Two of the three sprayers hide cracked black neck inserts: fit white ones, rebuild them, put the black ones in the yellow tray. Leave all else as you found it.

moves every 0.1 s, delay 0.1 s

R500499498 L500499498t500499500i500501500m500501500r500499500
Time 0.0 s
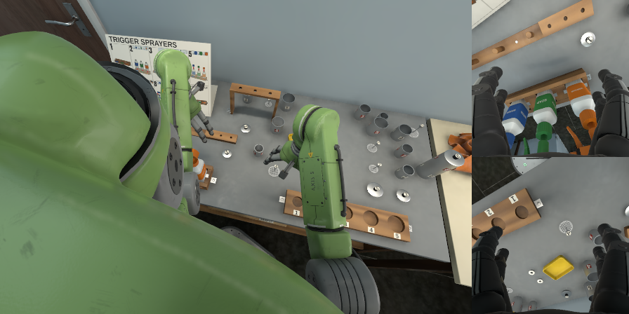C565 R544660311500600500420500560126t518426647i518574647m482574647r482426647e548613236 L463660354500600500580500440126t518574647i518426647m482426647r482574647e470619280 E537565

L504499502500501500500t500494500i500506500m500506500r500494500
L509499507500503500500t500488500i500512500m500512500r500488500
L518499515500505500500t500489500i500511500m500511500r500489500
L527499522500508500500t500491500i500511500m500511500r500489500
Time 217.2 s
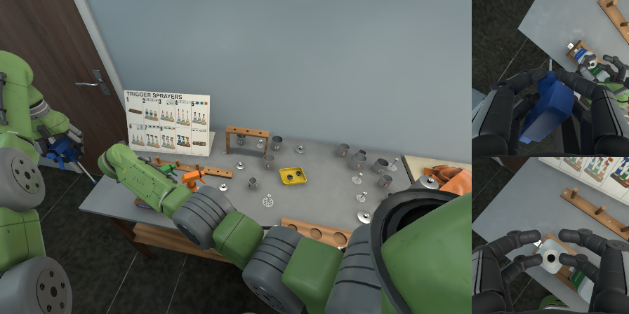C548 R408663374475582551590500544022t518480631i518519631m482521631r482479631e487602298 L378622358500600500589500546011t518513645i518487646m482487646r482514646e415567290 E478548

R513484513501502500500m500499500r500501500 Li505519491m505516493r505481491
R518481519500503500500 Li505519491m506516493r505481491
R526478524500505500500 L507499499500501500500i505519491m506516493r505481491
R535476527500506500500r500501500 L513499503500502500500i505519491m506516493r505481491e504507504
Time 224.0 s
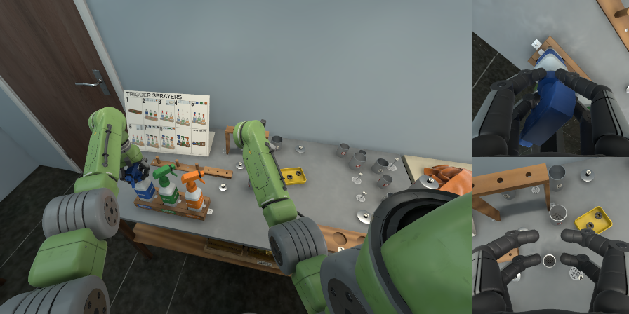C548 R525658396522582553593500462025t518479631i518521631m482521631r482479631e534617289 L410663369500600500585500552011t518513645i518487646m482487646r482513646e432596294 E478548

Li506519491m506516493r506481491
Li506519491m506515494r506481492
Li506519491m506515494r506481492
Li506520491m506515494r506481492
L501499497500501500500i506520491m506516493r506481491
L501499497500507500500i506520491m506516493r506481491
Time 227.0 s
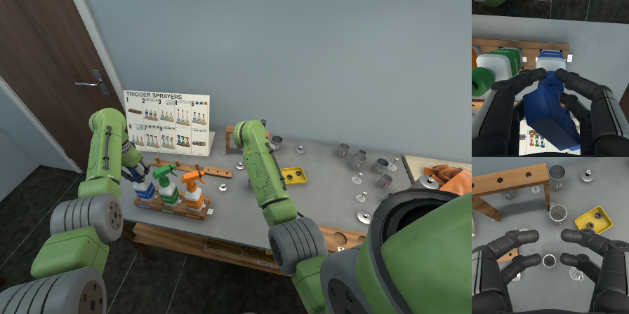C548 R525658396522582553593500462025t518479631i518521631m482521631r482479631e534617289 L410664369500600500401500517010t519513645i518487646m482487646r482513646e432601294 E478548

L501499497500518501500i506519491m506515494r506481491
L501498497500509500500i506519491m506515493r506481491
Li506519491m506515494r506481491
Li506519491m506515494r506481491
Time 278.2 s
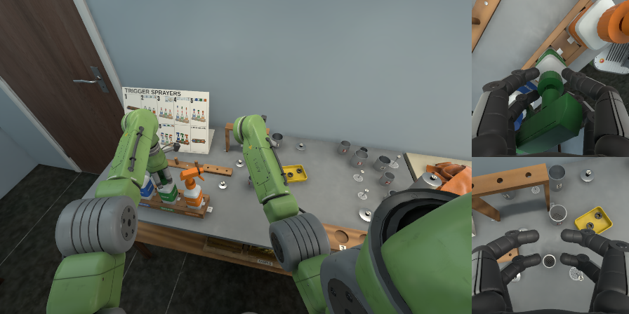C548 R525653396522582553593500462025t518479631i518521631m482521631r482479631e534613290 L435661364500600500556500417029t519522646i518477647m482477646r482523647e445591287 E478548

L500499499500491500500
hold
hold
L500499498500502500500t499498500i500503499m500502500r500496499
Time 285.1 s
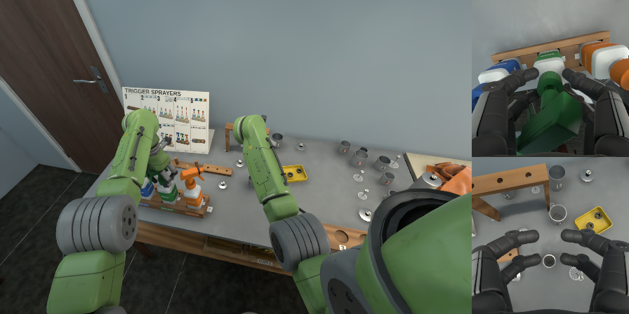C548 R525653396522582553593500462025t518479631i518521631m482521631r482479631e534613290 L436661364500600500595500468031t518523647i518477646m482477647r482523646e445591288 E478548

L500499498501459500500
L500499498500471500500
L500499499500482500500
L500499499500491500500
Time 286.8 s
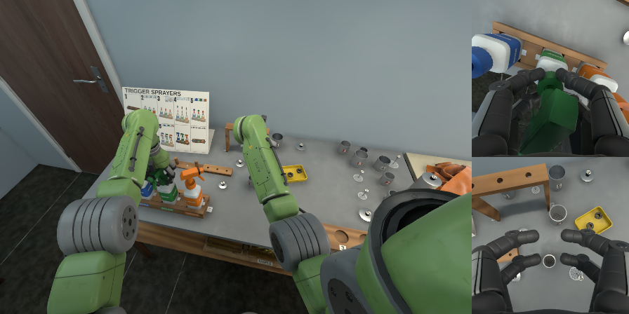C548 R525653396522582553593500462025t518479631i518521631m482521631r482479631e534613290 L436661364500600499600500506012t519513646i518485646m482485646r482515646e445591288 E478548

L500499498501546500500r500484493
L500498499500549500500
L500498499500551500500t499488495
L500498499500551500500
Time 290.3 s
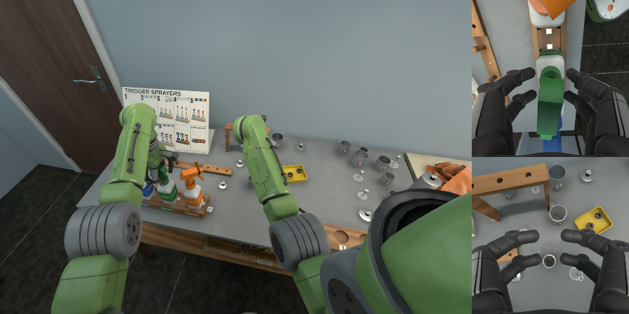C548 R525653396522582553593500462025t518479631i518521631m482521631r482479631e534613290 L436654364499600500472500404041t519528647i518472647m482472647r482528646e445596287 E478548

L501449498500501500500e500478505
L505458497500513500500
L510472496500527500500
L514488495499540500500
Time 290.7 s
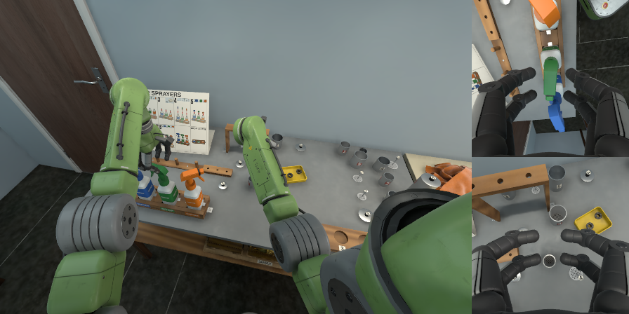C548 R525654396522582553593500462025t518479631i518521631m482521631r482479631e534613290 L437637364499600501461501408040t519528647i518472647m482472647r482528646e445590288 E478548

L516493496499547500500
L517499495499550500500
L518499494499550500500
L518499494499550500500
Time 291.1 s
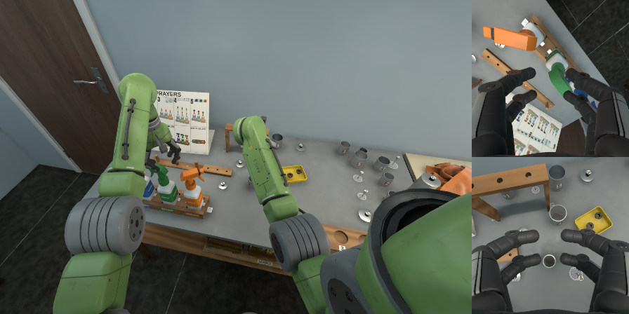C548 R525654396522582553593500462025t518479631i518521631m482521631r482479631e534613290 L444635363499600500413500452040t519528647i518472647m482472647r482528646e448591287 E478548

L518498495500550499500
L517500495500550499500
L517500494500550500500
L517500494500551500500
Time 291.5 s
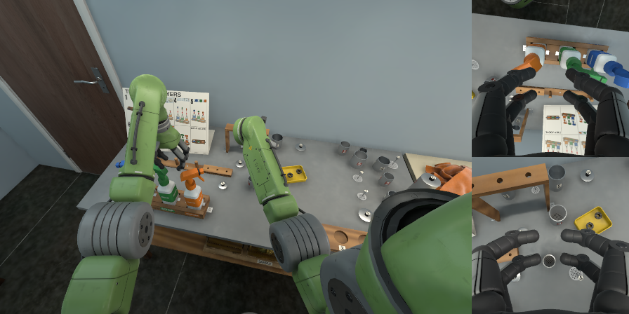C548 R525654396522582553593500462025t518479631i518521631m482521631r482479631e534613290 L451635361500600500402500521040t519528647i518472647m482472647r482528646e451594287 E478548

L517500495500550500500
L516502495500550500500
L515504495500549500500
L512513495500537500500
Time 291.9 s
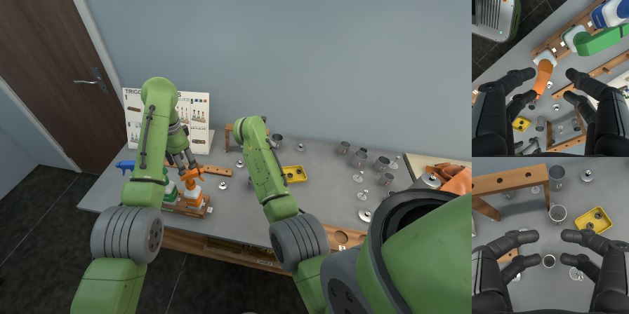C548 R525654396522582553593500462025t518479631i518521631m482521631r482479631e534613290 L458635360500600500441500581040t519528647i518472647m482472647r482528646e455598287 E478548

L509524496500523500500
L504535497500511500500
L501539498
L499538498
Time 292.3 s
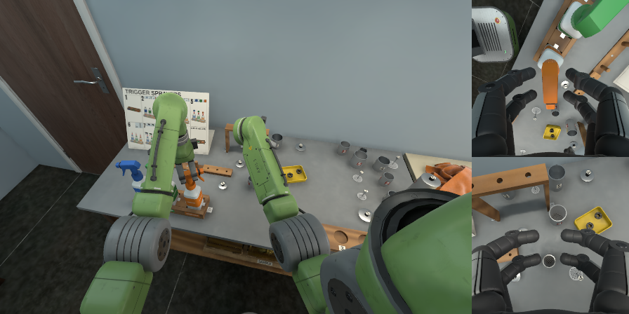C548 R525654396522582553593500462025t518479631i518521631m482521631r482479631e534613290 L461647359500600500468500595040t519528647i518472647m482472647r482528646e457607286 E478548

L499532499
L499523499
L499516498
L500508498
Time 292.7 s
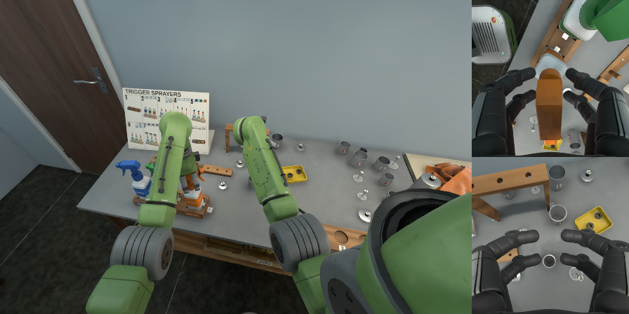C548 R525654396522582553593500462025t518479631i518521631m482521631r482479631e534613290 L461659359500600500468500595040t519528647i518472647m482472647r482528646e457615284 E478548

L500503498
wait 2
Lt500495500i500505500m500505500r500495500
hold
L499499498500499500500t500499500i500501500m500502500r500499500
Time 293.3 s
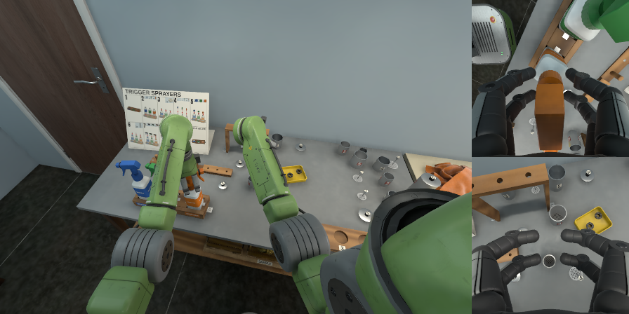C548 R525654396522582553593500462025t518479631i518521631m482521631r482479631e534613290 L461661359500600500467500595038t519527647i518473647m482473647r482527646e457616284 E478548

L499499498500498500500t500495498i500507498m500507498r500493498
L500499498500492500500t500499500i500501500m500501500r500499500
L500499499500485500500
L500499499500472500500
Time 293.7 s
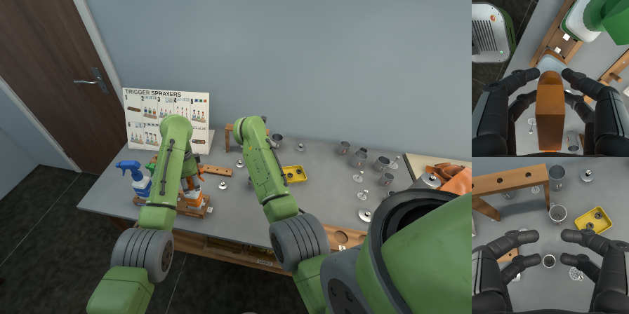C548 R525654396522582553593500462025t518479631i518521631m482521631r482479631e534613290 L461661359500600500465500594028t519522646i518478646m482478646r482522646e457616284 E478548

L499499498500461500500
L499500498500454500500
L499500498500451500500
L500499499500449500500
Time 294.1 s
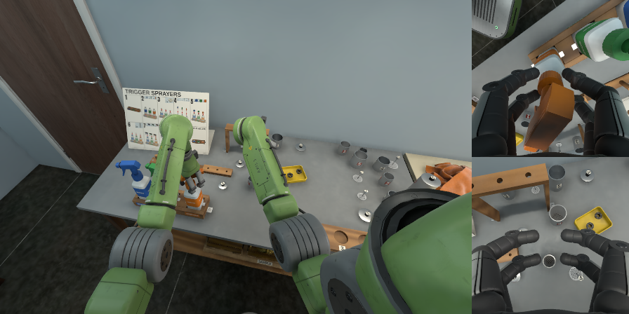C548 R525654396522582553593500462025t518479631i518521631m482521631r482479631e534613290 L461661359500600500423500564030t519523647i518477647m482477647r482523646e457614284 E478548

L500499498500449500500
L500499498501449500500
L500499498501449500500e499497500
L499499499500450500500
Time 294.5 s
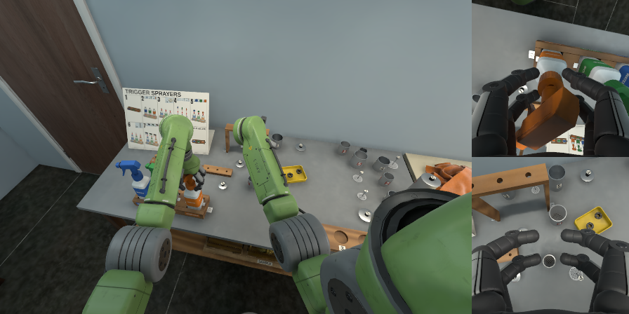C548 R525654396522582553593500462025t518479631i518521631m482521631r482479631e534613290 L461661359500600500400500505030t519523647i518477647m482477647r482523646e457611283 E478548

L499499499500450500500
L499499499500449500500
L500500498500449500500
L500499498501449500500
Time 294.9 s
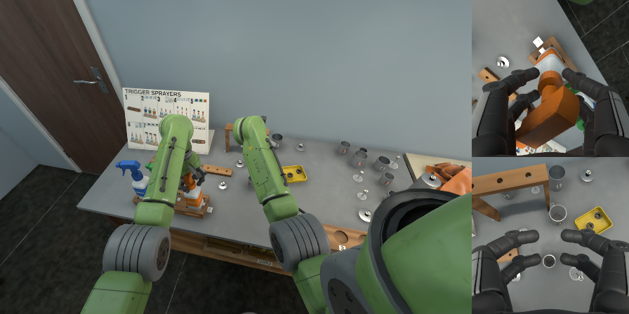C548 R525654396522582553593500462025t518479631i518521631m482521631r482479631e534613290 L461661359500600500428499431030t519523647i518477647m482477647r482523646e457609283 E478548

L500499498501450500500
L500499498500450499500e499494500
L499499499500450499500
L499499499500454500500
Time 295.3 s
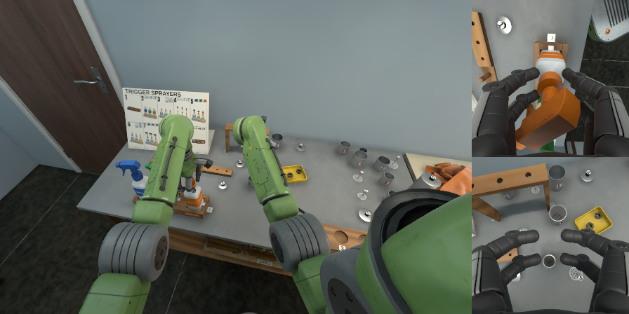C548 R525654396522582553593500462025t518479631i518521631m482521631r482479631e534613290 L461661359500600500492500400030t519523647i518477647m482477647r482523646e456606282 E478548

L499499498500461500500
L500499498500472500500
L500499498500481500500
L500499499
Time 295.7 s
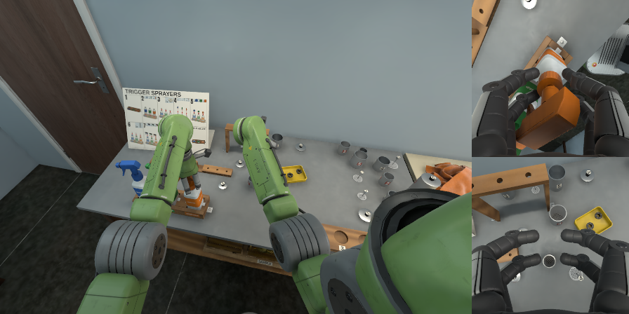C548 R525654396522582553593500462025t518479631i518521631m482521631r482479631e534613290 L461661359500600500546499411030t519523647i518477647m482477647r482523646e456603282 E478548

L499499499501497500500
hold
hold
hold
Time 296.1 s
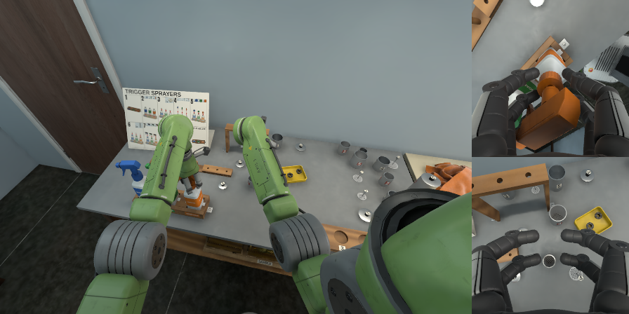C548 R525654396522582553593500462025t518479631i518521631m482521631r482479631e534613290 L461661359500600500553500415030t519523647i518477647m482477647r482523646e456603282 E478548

L500499498500502500500t500497500i500503500m500503500r500498500
L500499498500503500500t500494500i500505500m500505500r500496500
L500499498500503500500i500505500m500505500r500496500
Lt500494500i500505500m500505500r500496500
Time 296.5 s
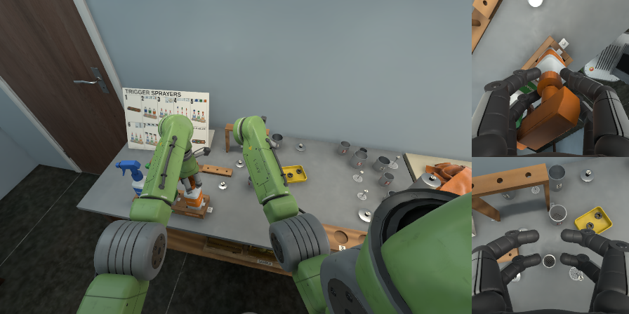C548 R525654396522582553593500462025t518479631i518521631m482521631r482479631e534613290 L461661359500600500551500414023t519519647i518480647m482480647r482521646e456603282 E478548

L499499499500501500500i500505500m500505500r500496500
L499500499500502500500m500500499r500496500
L500500499500507500500t500497499i500503499m500504499
L500500498500515500500t500492497i500510496m500511496r500491497
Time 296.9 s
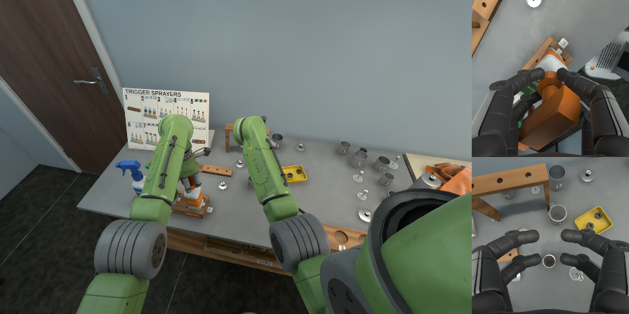C548 R525654396522582553593500462025t518479631i518521631m482521631r482479631e534613290 L461661359500600500548500412015t519515647i518484647m482483647r482517647e456603282 E478548

L500499498500528500500t500487494i500516492m500518493r500484493
L500499498500539500500t500492496i500512495m500512495r500489495
L500499499500547500500t499494497i500510496m500510496r500491496
L500499498500550500500t499493497i500510496m500510496
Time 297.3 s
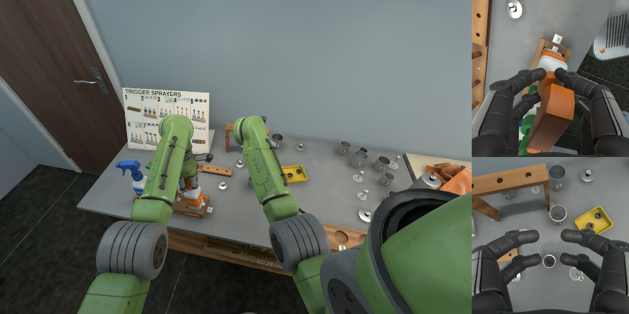C548 R525654396522582553593500462025t518479631i518521631m482521631r482479631e534613290 L461661359500600500507500400010t519513646i518486646m482486646r482515646e457604282 E478548

L500499498501552500500t499491497i500513495m500513495r500487495
L499499498500552500500t499489496i500515494m500515494r500485494
L499499499500552500500t499488495i500517493m500517493r500483493
L500499499500552500500
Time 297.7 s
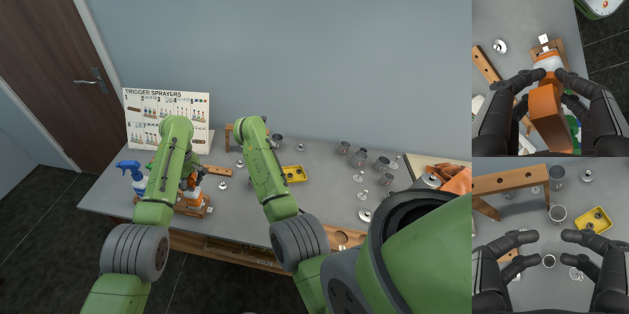C548 R525654396522582553593500462025t518479631i518521631m482521631r482479631e534613290 L461661359500600500438500421010t519512646i518487646m482486646r482515645e457607282 E478548

L500499499500552500500i500516493r500484493
L500499499500552500500t499489495m500515493
L500499499500552500500i500515494m500515494r500485494
L500499499500552500500
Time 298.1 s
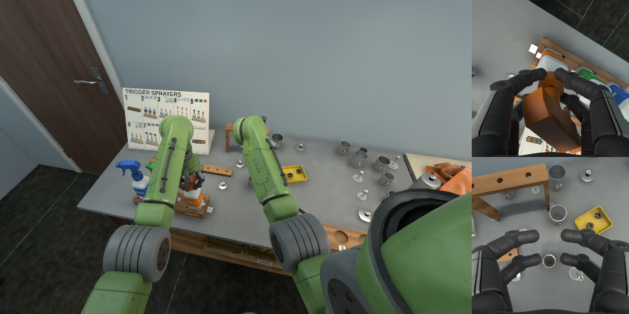C548 R525654396522582553593500462025t518479631i518521631m482521631r482479631e534613290 L461661359500600500401500484010t519513646i518487645m482486646r482515645e457610283 E478548

L500499499500552500500
L500499499500551500500
L500499499500552500500
L500499499500552500500t499490496i500514494m500514494r500486494
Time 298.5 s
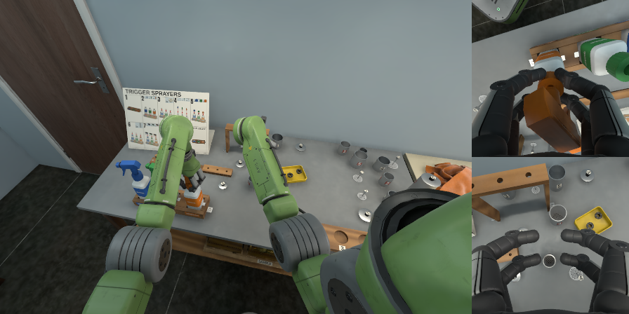C548 R525654396522582553593500462025t518479631i518521631m482521631r482479631e534613290 L461661359500600500416500555010t519512646i518487646m482486646r482515645e457612283 E478548

L500499499500552500500
L500499499500552500500
L500499499500552500500m500514495
L500499499500551500500
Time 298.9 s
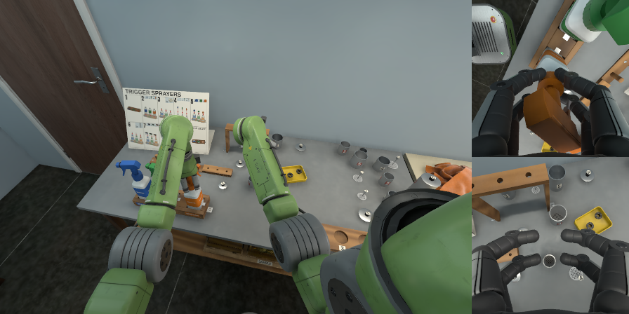C548 R525654396522582553593500462025t518479631i518521631m482521631r482479631e534613290 L461661359500600500475500597010t519512646i518487646m482486646r482515645e457614284 E478548

L500499499500546499500
L500499499500540499500t499491496r500487495
L500499498501529500500i500513495m500514495
L501499498501519500500t499493497i500511496m500511496r500490496
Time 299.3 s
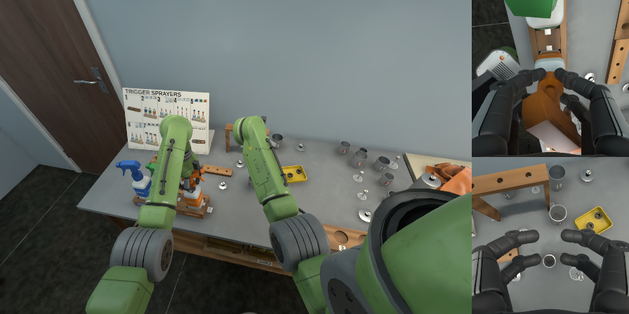C548 R525654396522582553593500462025t518479631i518521631m482521631r482479631e534613290 L461661359500600500537500593010t519512646i518487646m482486646r482515645e457616284 E478548

L501499498500509500500t499494498i500509497m500509497r500492497
hold
Lt499493497i500511496m500511496r500490496
Lt499492496i500512495m500512495
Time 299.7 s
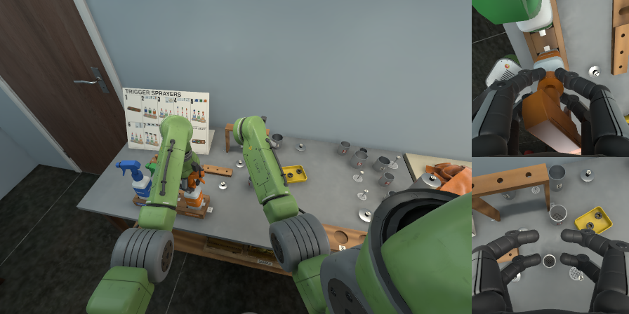C548 R525654396522582553593500462025t518479631i518521631m482521631r482479631e534613290 L461661359500600500547500588011t519513646i518486646m482486646r482515646e457616284 E478548

Lt499494497i500509496m500509496r500491496
Lt500498499i500503499m500503499r500497499
Lt500501500i500499500m500499500r500501500
Lt500501500i500499500m500499500r500501500
L500499499500497500500t500502500i500498500m500498500r500502500
L500499499500492500500t500503500i500498500m500498500r500502500
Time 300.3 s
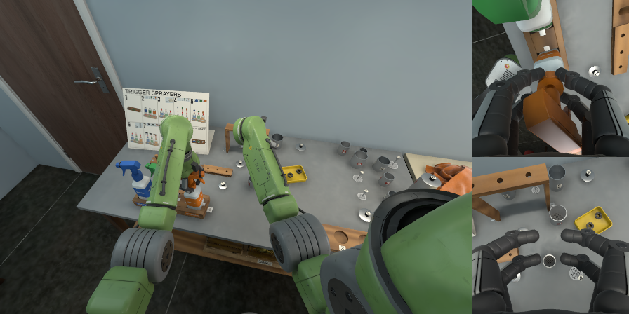C548 R525654396522582553593500462025t518479631i518521631m482521631r482479631e534613290 L461661359500600500547500588014t519514646i518485646m482484646r482516646e457616284 E478548

L500499498500484500500t500507500i500494500m500494500r500506500
L500499498500472500500t499507500i500492500m500493500
L500500498500460500500i500493500m500495500
L499500498500453500500i500497500r500502500
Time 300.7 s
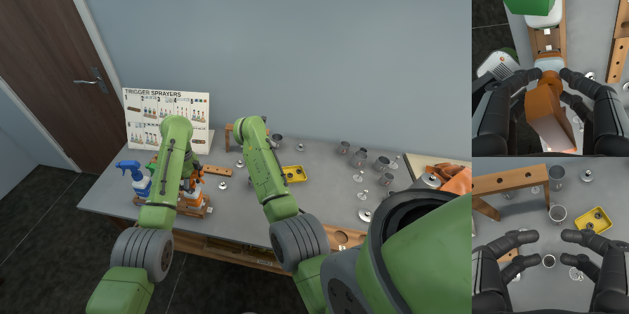C548 R525654396522582553593500462025t518479631i518521631m482521631r482479631e534613290 L461661359500600500533500594023t519519646i518481646m482480646r482520646e457615284 E478548

L499499498500450500500r500501500
L499498499501448500500i500501500r500500501
L499499498500448500500
L500500498500448500500
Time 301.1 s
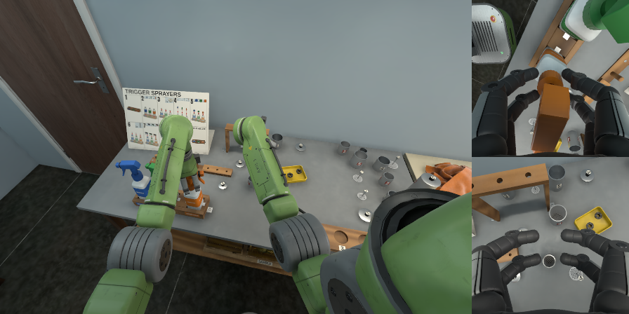C548 R525654396522582553593500462025t518479631i518521631m482521631r482479631e534613290 L461661359500600500458500591030t518523646i518476646m482477646r482523646e457613283 E478548

L500499499500448500500
L500499499500448500500
L499499499500448500500e499495500
L499499498500447500500
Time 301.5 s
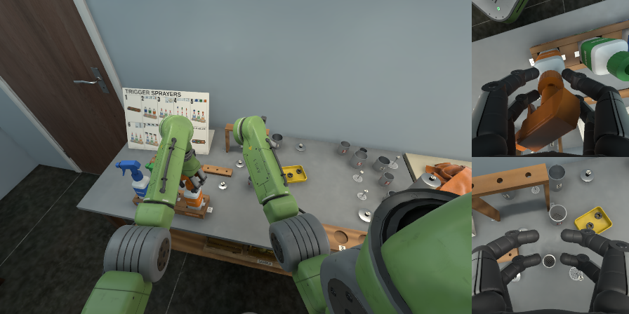C548 R525654396522582553593500462025t518479631i518521631m482521631r482479631e534613290 L461661359500600500408500538030t518523646i518477646m482477646r482523647e456610283 E478548

L499499498500447500500
L500499498500448500500
L500500498500448500500
L500500498500448500500
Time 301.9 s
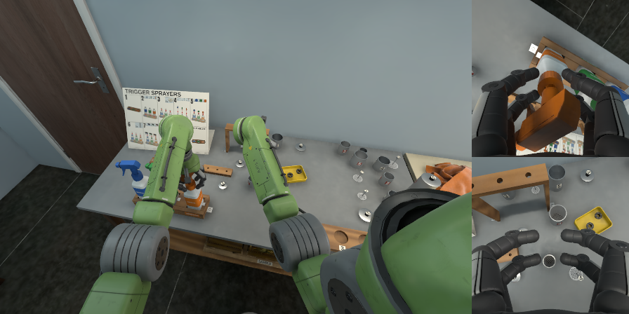C548 R525654396522582553593500462025t518479631i518521631m482521631r482479631e534613290 L461661359500600500404500474030t518523646i518477646m482477646r482523647e456607282 E478548

L499499499500448500500e499493501
L499499499501448500500
L499499499501448500500
L500499498500448500500
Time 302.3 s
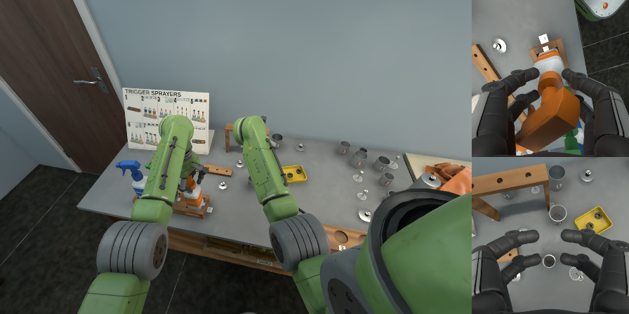C548 R525654396522582553593500462025t518479631i518521631m482521631r482479631e534613290 L461661359500600500447500415030t518523646i518477646m482477646r482523647e456604282 E478548

L500498498500449500500
L500499499500453500500e500494500
Re499499502 L499500498500460500500e499503501
L499499499501471500500
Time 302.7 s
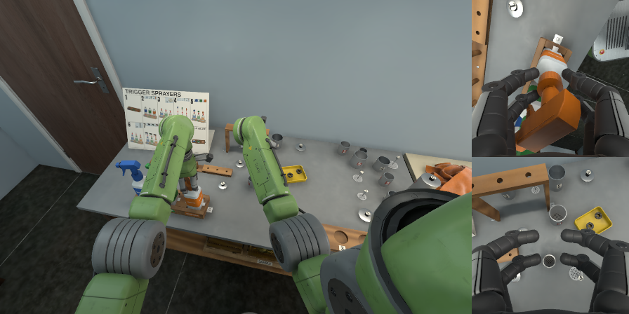C548 R525654396522582553593500462025t518479631i518521631m482521631r482479631e534613290 L461661359500600500525500403030t518523646i518477646m482477646r482523647e456601282 E478548

L499499498500482500500
L500499498500491500500
hold
hold
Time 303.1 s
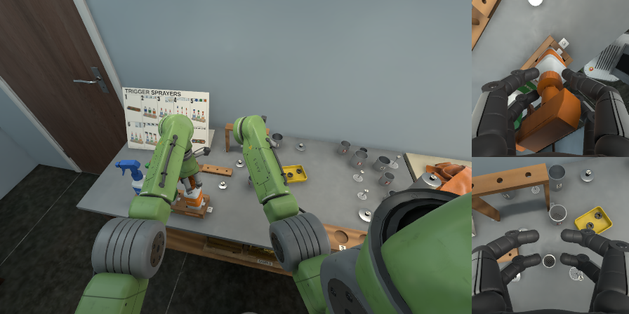C548 R525654396522582553593500462025t518479631i518521631m482521631r482479631e534612290 L461661359500600500553500415030t518523646i518477646m482477646r482523647e456601282 E478548

hold
hold
L499499499500502500500t500496500i500504500m500505500r500495500
L499499499500503500500
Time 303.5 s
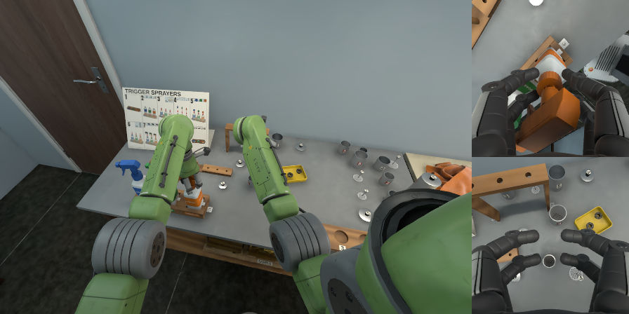C548 R525654396522582553593500462025t518479631i518521631m482521631r482479631e534612290 L461661359500600500553500415030t518522646i518477646m482477646r482522647e456601282 E478548

Li500504500r500495499
L500499498500501500500t500496501i500504500m500505500r500495500
L500499498501501500500i500504500r500496500
L500499498501502500500t500496500i500504500m500504500
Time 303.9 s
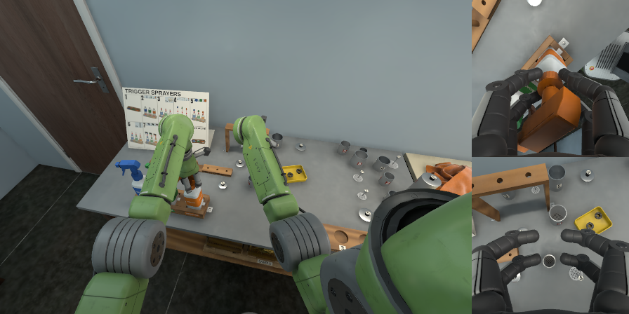C548 R525654396522582553593500462025t518479631i518521631m482521631r482479631e534612290 L461661359500600500550500414021t518518646i518481646m482482646r482517646e456601282 E478548

L500499499500507500500t500498499i500503499m500504499r500496498
L500500499500515500500t500495497i500508497m500509496r500491496
L500500499500528500500t500492496i500513495m500513494r500486494
L500499499500540500500m500512495
